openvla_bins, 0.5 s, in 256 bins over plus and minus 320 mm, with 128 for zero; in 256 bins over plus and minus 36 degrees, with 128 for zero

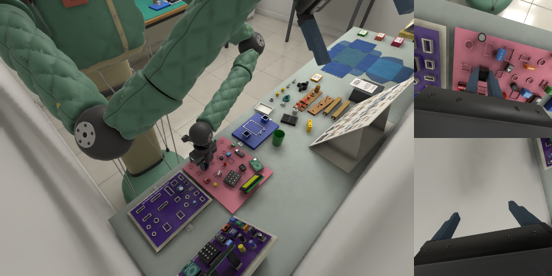R 200 -139 309, 31 95 -8, -28 17 94, 110. L -10 119 1000, 6 65 76, 72 -56 42, 19. Camera 1649, -6 -65 -76

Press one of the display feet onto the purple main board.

128 128 128 128 128 128 255 115 136 102 128 128 128 1
